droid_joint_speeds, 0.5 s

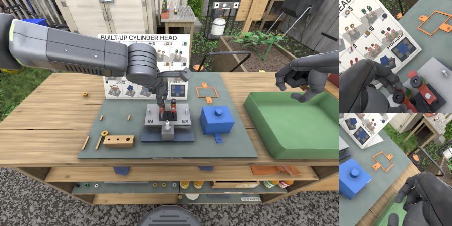R joints 143 80 -113 121 95 -77 27, 369 -326 248, 0 -1 -100, 97 26 -1, 9, tips 17 29 107, 18 64 108, 6 44 74, -10 40 66, -21 39 59. L joints 121 24 -114 109 74 -61 83, 462 28 144, -1 -1 -100, -99 16 0, 26, tips 15 -27 124, 24 -67 126, 6 -67 125, -10 -42 63, -22 -40 57. Torso joints 273. Base. Head 0 45. Camera 71 -3 495, 68 0 -73, 0 -100 0

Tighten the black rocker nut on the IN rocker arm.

[0.00, -0.01, 0.00, 0.00, 0.00, 0.00, 0.01, 0.90, 0.000, 0.000, 0.000, 0.000, 0.000, 0.000, 0.000, 0.000, 0.000, 0.000, 0.000, 0.000, 0.000, 0.000, 0.000, -0.02, -0.65, -0.05, -0.67, 0.67, -1.03, 1.56, 0.74, 0.000, 0.000, 0.000, 0.000, 0.000, 0.000, 0.000, 0.000, 0.000, 0.000, 0.002, 0.004, 0.000, 0.000, 0.002, 0.000, 0.001, 0.000, 0.001, 0.00, 0.00]
